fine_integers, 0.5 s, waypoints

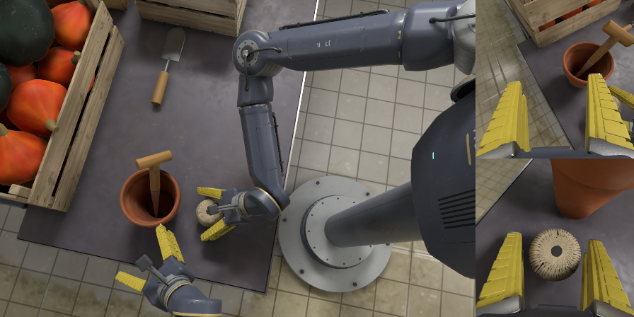R 558 -16 748, 73 6 -68, 9 -100 1, 104. L 679 92 936, 59 -49 -64, -64 -77 0, 105. Camera 464 106 1808, -1 -26 -97, -100 2 0
55775,-1614,74785,-28480,-1308,-12503,10449,67926,9249,93640,24544,-8959,11481,10455

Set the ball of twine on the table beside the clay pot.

52525,-1952,78823,-28481,-1308,-12504,10442,67922,9261,93644,24543,-8960,11481,10448
